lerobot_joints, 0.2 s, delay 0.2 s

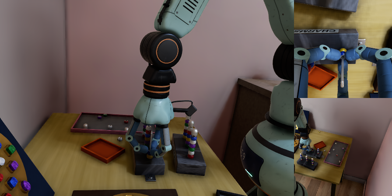R joints -19 23 125 -7 25 -47, 354 127 867, 0 0 -100, 32 95 -1, 10, tips 0 -13 132, 11 6 132, -12 6 132. Torso joints 271. Base. Camera 344 601 1150, 6 -95 -29, -99 -9 9
{"j1.pos": -18.8, "j2.pos": 23.4, "j3.pos": 124.6, "j4.pos": -6.6, "j5.pos": 24.8, "j6.pos": -46.7, "grip.pos": 7, "thumb_x.pos": 0.0, "thumb_y.pos": -13.1, "thumb_z.pos": 132.0, "index_x.pos": 10.7, "index_y.pos": 6.3, "index_z.pos": 132.2, "middle_x.pos": -11.5, "middle_y.pos": 6.3, "middle_z.pos": 132.4, "t1.pos": 271.5, "forward.pos": 0.0, "left.pos": 0.0, "turn_left.pos": 0.0}

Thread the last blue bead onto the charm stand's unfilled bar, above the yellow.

{"j1.pos": -18.8, "j2.pos": 23.4, "j3.pos": 124.7, "j4.pos": -6.7, "j5.pos": 24.7, "j6.pos": -46.7, "grip.pos": 12, "thumb_x.pos": 0.0, "thumb_y.pos": -17.1, "thumb_z.pos": 132.0, "index_x.pos": 14.7, "index_y.pos": 8.3, "index_z.pos": 132.2, "middle_x.pos": -14.5, "middle_y.pos": 8.3, "middle_z.pos": 132.4, "t1.pos": 271.5, "forward.pos": -0.2, "left.pos": 0.2, "turn_left.pos": 0.0}
